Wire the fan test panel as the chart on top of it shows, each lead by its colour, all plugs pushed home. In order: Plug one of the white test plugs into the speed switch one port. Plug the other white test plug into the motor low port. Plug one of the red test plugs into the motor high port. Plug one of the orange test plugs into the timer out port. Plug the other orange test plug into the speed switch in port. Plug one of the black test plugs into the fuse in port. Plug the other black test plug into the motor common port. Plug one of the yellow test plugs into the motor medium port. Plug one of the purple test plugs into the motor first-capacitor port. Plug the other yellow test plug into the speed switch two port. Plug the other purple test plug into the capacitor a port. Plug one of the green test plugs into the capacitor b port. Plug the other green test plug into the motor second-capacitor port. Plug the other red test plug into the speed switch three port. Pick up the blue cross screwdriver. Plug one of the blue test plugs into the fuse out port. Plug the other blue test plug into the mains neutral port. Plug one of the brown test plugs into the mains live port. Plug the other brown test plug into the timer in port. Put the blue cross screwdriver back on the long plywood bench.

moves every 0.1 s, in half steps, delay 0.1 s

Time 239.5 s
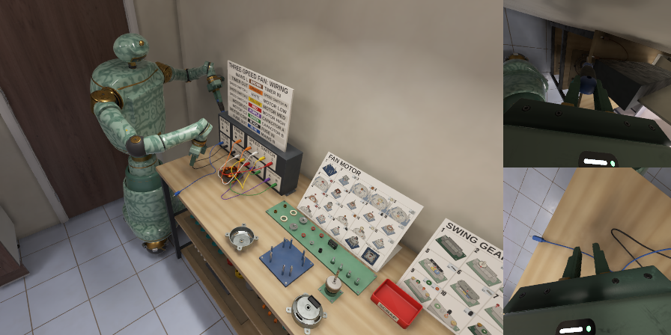C537 R431710533469595501504500600022e385662498 L455685665533585458553447434024e392668737

R481506438496434518500e502462492
R479504437491434522500e507462499
R478506439486434524500e512460503
R478510440481434526500e512464503
R478514445480442524500e507486503
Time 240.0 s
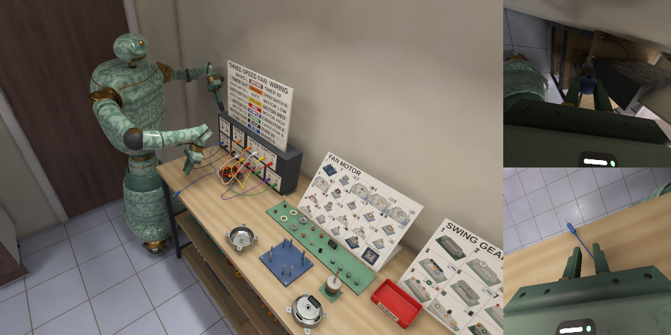C537 R427712517461589477449500586022e386651496 L455686666533585458553447434024e391668737

R478520454480452519500e498500499
R479520465487472509500e494502495
R484516477e489504490
R491510487500500500500
R494506495
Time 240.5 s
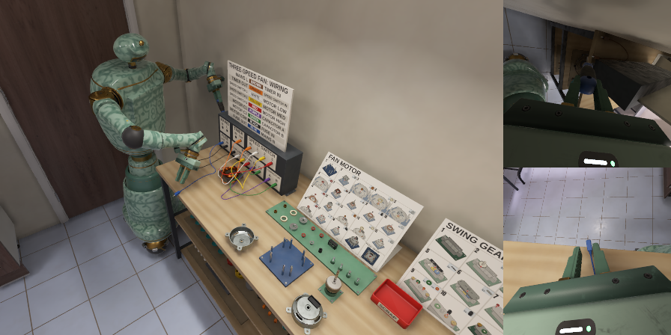C537 R421717504463577447418500558022e385650495 L455686666533585458553447434024e392668737

R496502498
hold
hold
R495538496500502500500
R491570491500504500500
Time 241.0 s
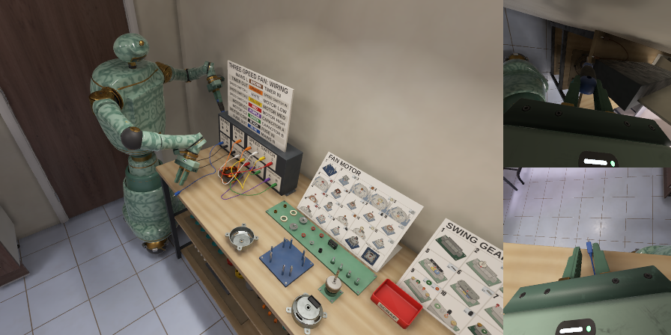C537 R420719503463577448419500558022e384651494 L455686666533585458553447434024e391668737

R491564491
R495540496
R497520501
R499506502
hold
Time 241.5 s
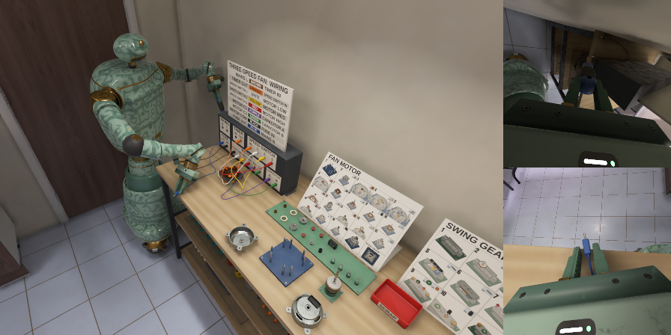C537 R419731502462577448420500560022e383660495 L455685666533585458553447434024e392668737

R499504502500500500478
hold
hold
R500504500502500501500
hold
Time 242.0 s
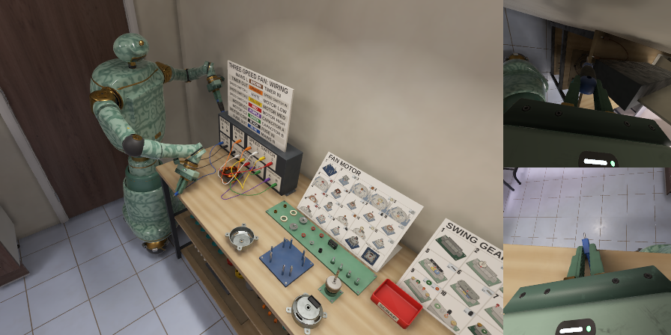C537 R419731502462576448420500560011e383660496 L455686666533585458553447434024e391668737

hold
R500476500504504497500
R500448500508512493500
R499432502516534485500
R500430509521554479500
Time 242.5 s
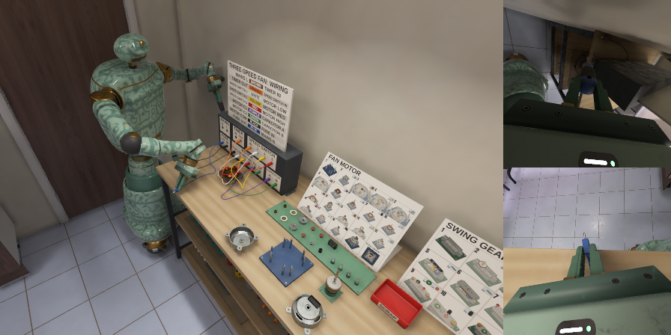C537 R419724502462580454424501565011e382656493 L455686666533585458553447434024e392668737

R506432520521564475500
R510438534517568475500
R515450547511568477500
R517462557508568479500
R519472562503566484500
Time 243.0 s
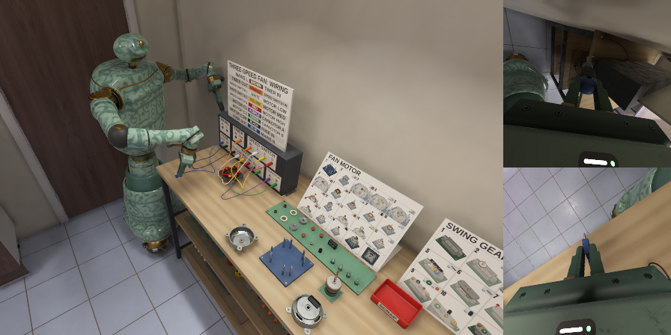C537 R422708511466593491476501597011e376644487 L455686666533585458553447434024e391668737

R521480563501566489500
R522484566502566496500
R522484566501566503500
R520484565504566506500
R520484565505566509500
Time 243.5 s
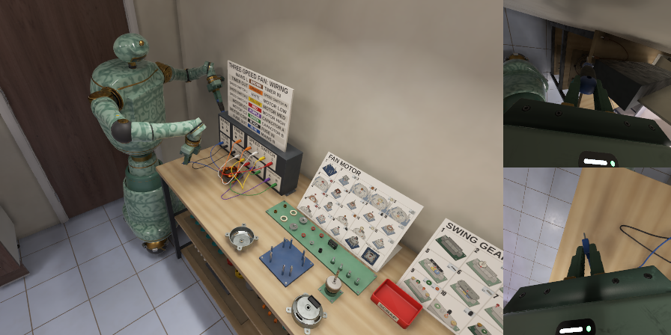C537 R428703529471595512538500592011e379640489 L455686666533585458553447434024e392668737

R519486567507566512500
R521486568512566512500
R522484566516566512500e505494504
R520484565519566511500
R520484565521566508500
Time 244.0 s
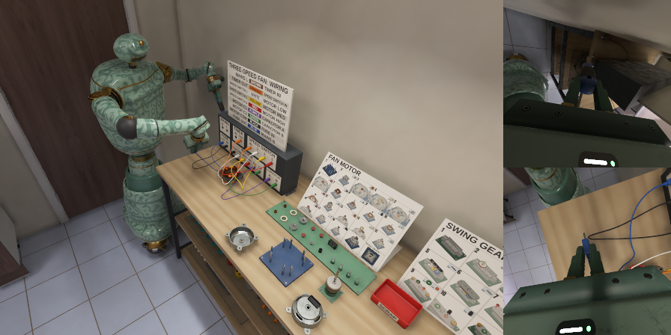C537 R433699545474590536582501557011e383638493 L455686666533585458553447434024e392668737

R520484565522566506500
R521484563522566504500
R520486565520566501500e479500483
R520486565514568498500e488482492
R522484566508568497500
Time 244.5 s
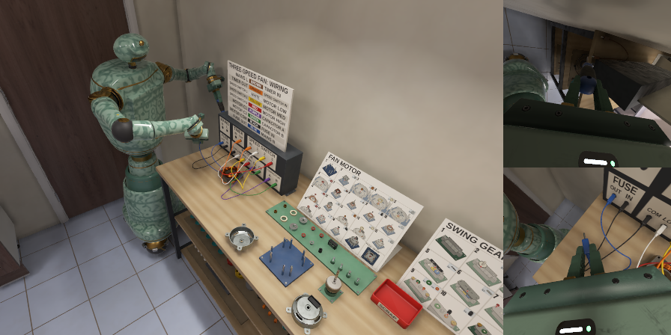C537 R439695565505579561600501491011e380639490 L455686665533585458553447434024e392668737

R521484563504564497500
R520486561499560497500e532408544
R519488553499554497500e539398563
R516490545499548497500e535444552
R517492544501544498500e535494539 Le501502498
